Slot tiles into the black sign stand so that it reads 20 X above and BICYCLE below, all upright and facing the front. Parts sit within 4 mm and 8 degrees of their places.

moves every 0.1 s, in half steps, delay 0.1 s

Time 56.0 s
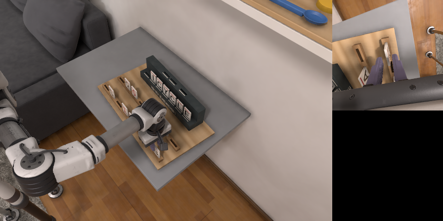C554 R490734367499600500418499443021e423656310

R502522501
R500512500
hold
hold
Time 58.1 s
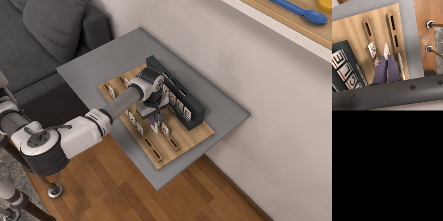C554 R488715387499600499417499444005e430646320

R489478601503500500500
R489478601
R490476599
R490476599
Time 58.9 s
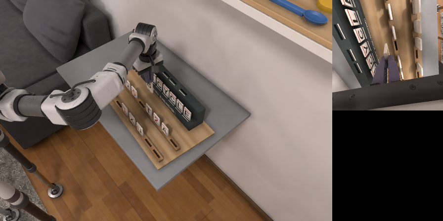C554 R483705431499600499417499444005e445641350

R488478598
R487476600
R489476601
R489484597
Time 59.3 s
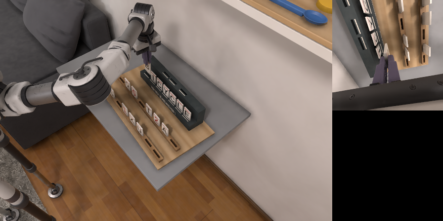C554 R481700453499600499417499444005e449640369

R492522578
R495564555
R498588532
R500592516
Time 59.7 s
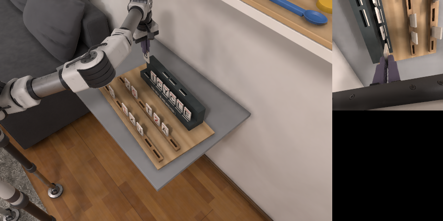C554 R479704470499600499417499444005e450644386

R501580506
R499566502
R499546502
R500528500
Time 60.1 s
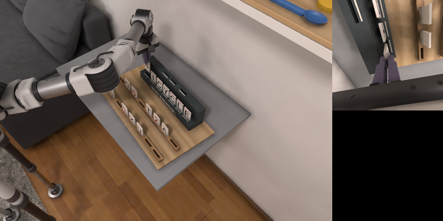C554 R479722472499600499417499444005e451653387

R500514500
R500508500
hold
hold
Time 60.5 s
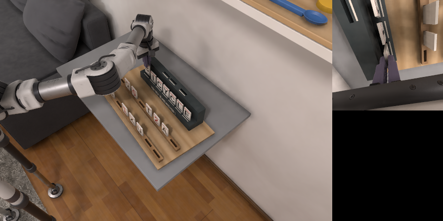C554 R479726472500600499417499444005e452655388

hold
R500504500
R501508498
R501514498
R500518500
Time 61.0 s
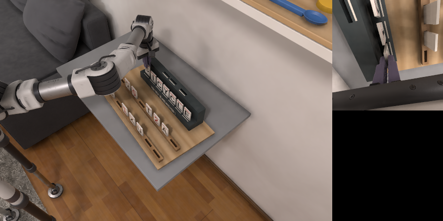C554 R479727472499600499417499444005e452655388

R500520500
R500518500
R500510500
R500504500
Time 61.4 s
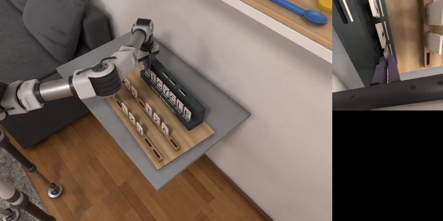C554 R479731472500600499417499444005e452657388

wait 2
R500502500500498500510
R500502500500498500507
R500502500500500500500
hold
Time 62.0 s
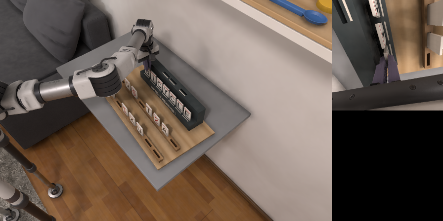C554 R479732472500600499418499443005e452657388

hold
hold
R500486500
R500464500
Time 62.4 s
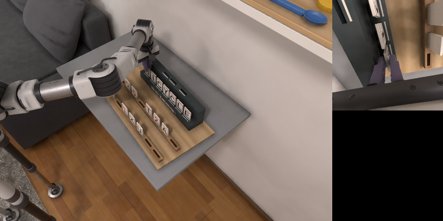C554 R479732472500600499418499443012e452658388

R498442493500500500509
R495426481
R490434458
R487456433
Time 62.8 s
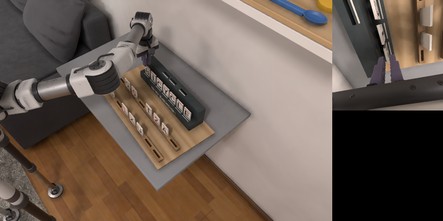C554 R478720470500600499418499443012e451652385

R484484418e494472418
R482506414e491480416
R480518413
R480520413
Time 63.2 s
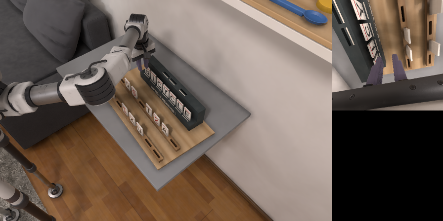C554 R475715454500600500418500443021e450645368

R481520411
R481520411
R480520413
R480520413
